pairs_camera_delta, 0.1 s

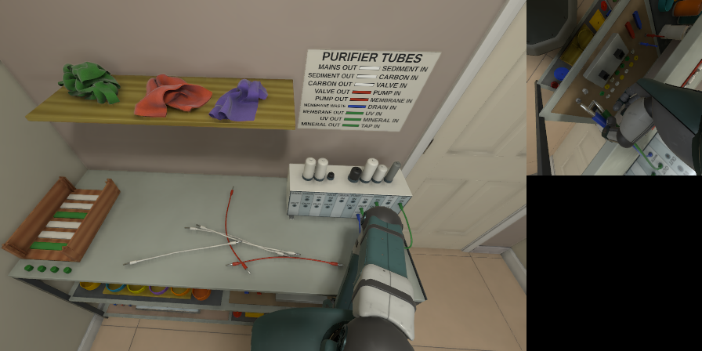R 314 509 921, 79 16 59, -59 -6 80, 6, tips 18 31 106, 18 62 107, 6 43 74. Base. Head 2 48. Camera 1794, 0 -67 -74

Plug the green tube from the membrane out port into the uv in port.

position x=+2 y=+0 z=+0 rotation rx=+0.0 ry=+0.3 rz=+0.4 grip=-5 thumb thumb_x=+0 thumb_y=+3 thumb_z=+0 index index_x=+0 index_y=-4 index_z=+1 middle middle_x=+0 middle_y=+0 middle_z=+1 | base forward=+0 left=+0 turn_left=+0.0
